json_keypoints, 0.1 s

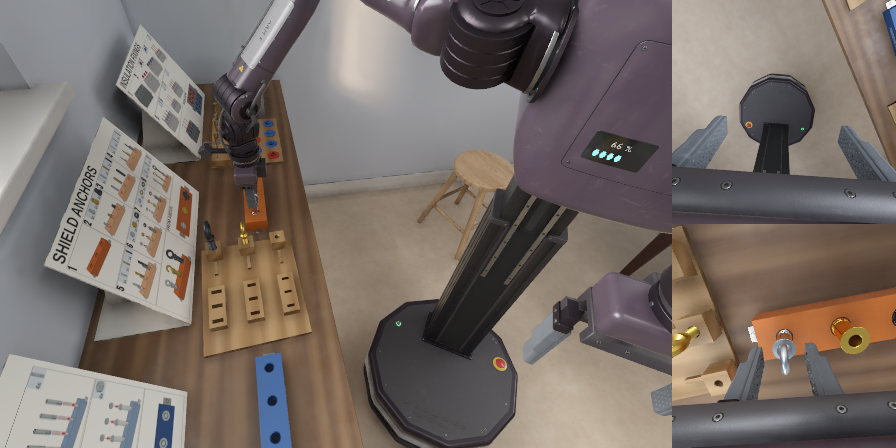R 62 -651 91, 0 0 -100, -87 -49 0, 40. L 375 -19 385, 0 0 -100, 0 -100 0, 110. Base. Camera 593 -226 730, -63 -22 -75, -39 92 5
{"right": {"points": [62.0, -650.5, 210.6, 87.8, -635.9, 90.6, 35.6, -665.1, 90.7]}, "left": {"points": [375.7, -19.6, 504.5, 375.3, -84.3, 384.4, 375.3, 45.7, 384.7]}, "base": [0.0, 0.0, 0.000]}

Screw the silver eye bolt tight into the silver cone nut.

{"right": {"points": [61.3, -650.1, 210.7, 69.6, -645.1, 90.6, 52.2, -654.8, 90.7]}, "left": {"points": [375.3, -19.4, 504.6, 375.1, -84.2, 384.5, 375.1, 45.8, 384.7]}}
